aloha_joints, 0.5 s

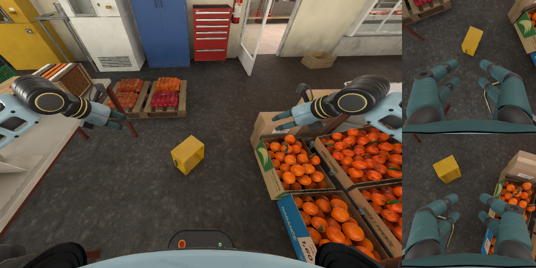R joints 79 85 -71 122 84 -67 108, 491 -310 991, 49 18 -86, 34 -94 0, 35, tips 19 -26 131, 19 26 131, -19 26 131, -19 -26 131. L joints 42 81 -32 121 80 -72 107, 492 309 991, 48 -18 -86, -34 -94 0, 35, tips 18 26 131, 19 -26 131, -19 -26 131, -19 26 131. Torso joints 656. Base. Head 0 50. Camera 131 0 1352, 64 0 -77, 0 -100 0
[0.733, 1.410, -0.561, 2.119, 1.404, -1.264, 1.874, 0.31, 0.018, 0.026, 0.131, 0.019, -0.026, 0.131, -0.019, -0.026, 0.131, -0.019, 0.026, 0.131, 1.376, 1.479, -1.247, 2.122, 1.457, -1.170, 1.890, 0.32, 0.019, -0.026, 0.131, 0.019, 0.026, 0.131, -0.019, 0.026, 0.131, -0.019, -0.026, 0.131, 0.656, 0.000, 0.000, 0.000, 0.000, 0.873]

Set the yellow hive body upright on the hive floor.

[0.739, 1.391, -0.565, 2.107, 1.394, -1.276, 1.871, 0.31, 0.018, 0.026, 0.131, 0.019, -0.026, 0.131, -0.019, -0.026, 0.131, -0.019, 0.026, 0.131, 1.373, 1.470, -1.250, 2.108, 1.456, -1.169, 1.885, 0.32, 0.019, -0.026, 0.131, 0.019, 0.026, 0.131, -0.019, 0.026, 0.131, -0.019, -0.026, 0.131, 0.656, 0.013, -0.006, 0.025, 0.000, 0.873]
